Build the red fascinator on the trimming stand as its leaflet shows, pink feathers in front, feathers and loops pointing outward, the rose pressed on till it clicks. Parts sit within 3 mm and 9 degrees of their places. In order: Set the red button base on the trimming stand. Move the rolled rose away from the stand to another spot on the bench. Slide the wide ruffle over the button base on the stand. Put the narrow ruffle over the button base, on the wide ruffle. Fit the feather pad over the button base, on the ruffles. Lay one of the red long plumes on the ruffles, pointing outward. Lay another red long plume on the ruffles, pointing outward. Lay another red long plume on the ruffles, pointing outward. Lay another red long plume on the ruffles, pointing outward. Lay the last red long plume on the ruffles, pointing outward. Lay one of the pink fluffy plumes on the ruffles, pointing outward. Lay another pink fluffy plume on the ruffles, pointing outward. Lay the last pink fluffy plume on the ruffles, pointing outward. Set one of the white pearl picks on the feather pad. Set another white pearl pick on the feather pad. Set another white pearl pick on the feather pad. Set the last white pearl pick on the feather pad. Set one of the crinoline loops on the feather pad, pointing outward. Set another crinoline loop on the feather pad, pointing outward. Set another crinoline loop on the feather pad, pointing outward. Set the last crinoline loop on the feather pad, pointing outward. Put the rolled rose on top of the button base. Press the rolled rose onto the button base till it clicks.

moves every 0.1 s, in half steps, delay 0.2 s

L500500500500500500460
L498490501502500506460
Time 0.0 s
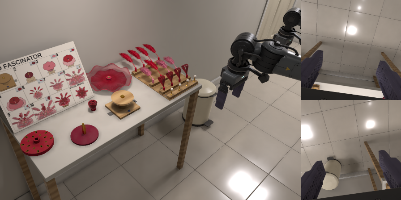C539 R660659536500600500428500431094e736595488 L577647437500600500428500431094e657599396

L496472501506500513460
L497458503511500520500
L495448504515500527460
L493458504513500525460
L494486502508500518466
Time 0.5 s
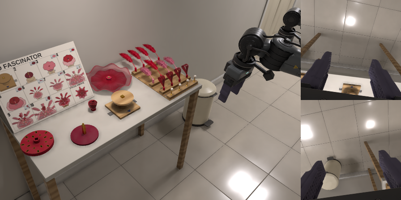C539 R660659536500600500428500431094e736595488 L576640437488599506428496431060e661600394

L496502501505500509500
hold
L500500500
hold
hold
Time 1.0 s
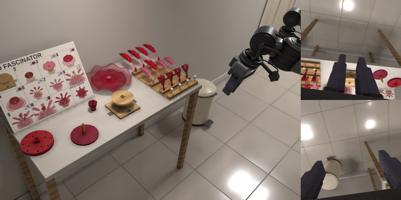C539 R660659536500600500428500431094e736595488 L575636438477597512429492430020e667601391

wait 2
B505502497
B512506491
B521509485
B528513480
B536516475
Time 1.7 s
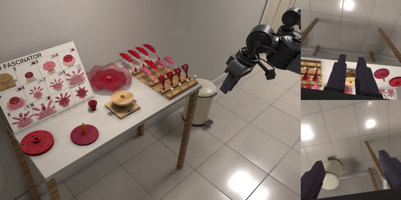C539 R658659539500600500427500432094e735595489 L572637442477597512428492432020e664601392

B542518471
B548520467
B553523463
B557525459
B560525458
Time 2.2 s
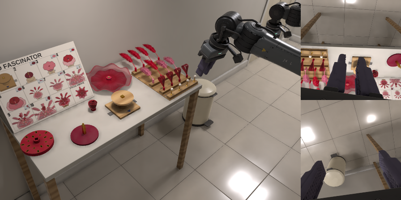C539 R649659555500600500420500440094e721595497 L553637468479597514421492440020e641601408

B563526457
B564526456
B563526456
B561525457
B559525458
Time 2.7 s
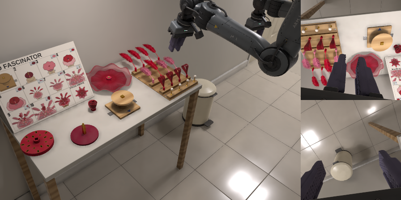C539 R638659582500600500411500455094e700595513 L529636513481597518412491454020e607601438

B556523461
B552521464
B547519467
B540517471
B533515477
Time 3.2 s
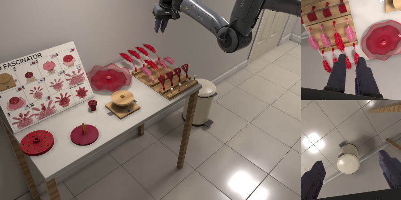C539 R634659609500600500405500469094e683595531 L515636556484597520406492468020e579601471

B526512482
B518508487
B510504492
hold
hold
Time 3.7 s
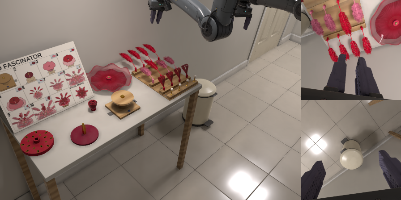C539 R633659622500600500403500476094e676595541 L510636578486597521404492475020e567601491

hold
hold
hold
R500502500 L500502500
R500508500e500508500 L500508500e500508500
R500516500e500518500 L500516500e500516500
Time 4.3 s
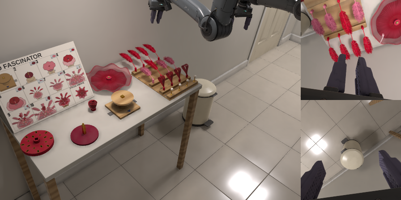C539 R633659621500600500403500476094e675595542 L511636578486597521404492475020e567601492

R500524500e500526500 L500526500e500526500
R500532500e500534500 L500532500e500534500
R500542500e500540500 L500542500e500540500
R500550500e500542500 L500550500e501542497
R500550500e498542501 L500550500e501542497
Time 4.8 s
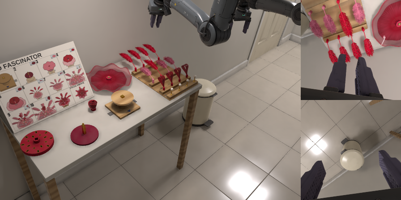C539 R633666622500600500403500476094e675601542 L511643578486597521404492475020e567606492

R500546500e500542500 L500546500e502542499
R498542501e500542500 L500542500e500542500
R500540500e500542500 L500540500e500542500
R500540500e500542500 L500540500e500542500
R500542500e500542500 L500542500e500542500
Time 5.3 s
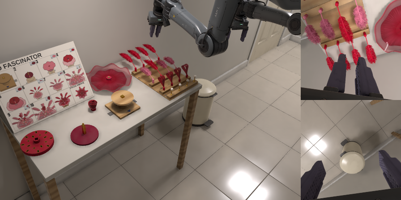C539 R633679621500600500403500476094e675612542 L511657578486597521404492475020e567618492

R502540499e500542500 L500540500e500542500
R500540500e500540500 L500540500e500540500
R500540500e500540500 L500538500e500540500
R500540500e500540500 L500540500e500540500
R500538500e500540500 L500538500e500540500
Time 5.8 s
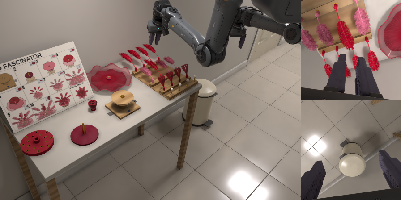C539 R633691621500600500403500476094e675624542 L511668578486597521404492475020e567629492

R500540500e500540500 L500540500e500540500
R500538500e500540500 L500538500e500540500
R500538500e500540500 L500538500e500540500
R500538500e500540500 L500538500e500540500
R500542500e500540500 L500542500e500540500
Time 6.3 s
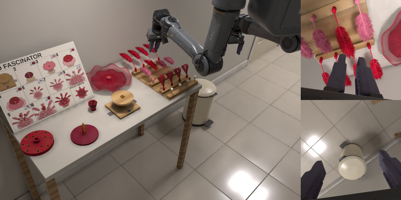C539 R633702621500600500403500476094e675637542 L511680578486597521404492475020e567643492

R500542500e500540500 L500542500e500540500
R500540500e500540500 L500540500e500540500
R500538500e500540500 L500538500e500540500
R500538500e500540500 L500538500e500540500
R500538500e500540500 L500536500e500540500
